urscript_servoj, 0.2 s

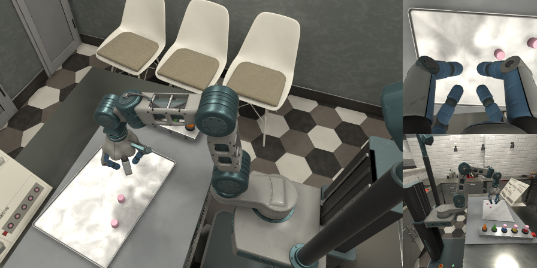R joints -9 3 7 105 1 68 -33, 570 57 140, 0 0 -100, 79 61 0, 39, tips 0 -29 157, 29 0 157, 0 30 157, -30 0 157. Torso joints 583. Base. Camera 228 496 993, 13 -59 -79, -96 -28 5
servoj([-0.1530, 0.0581, 0.1250, 1.8281, 0.0093, 1.1903, -0.5704])
rq_move(192)
set_thumb([0.000, -0.029, 0.157])
set_index([0.029, 0.000, 0.157])
set_middle([0.000, 0.030, 0.157])
set_ring([-0.030, 0.000, 0.157])
set_torso([0.583])
set_base([0.000, 0.000, 0.0000])

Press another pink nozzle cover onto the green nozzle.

servoj([-0.2365, 0.0347, 0.1746, 1.8306, -0.0043, 1.1376, -0.4531])
rq_move(193)
set_thumb([0.000, -0.028, 0.157])
set_index([0.028, 0.000, 0.157])
set_middle([0.000, 0.029, 0.157])
set_ring([-0.029, 0.000, 0.157])
set_base([0.000, 0.000, -0.0005])
